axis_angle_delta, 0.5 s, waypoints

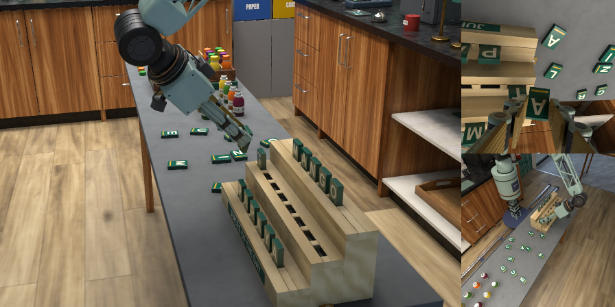R 747 -337 179, -63 -26 -73, 10 -96 26, 35. Camera 1034 858 642, -20 -90 -39, -97 23 -2

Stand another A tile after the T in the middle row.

position: -1.9 6.6 -1.3; rotation: 0.67 0.65 -0.36 19.3; gripper: 2.5
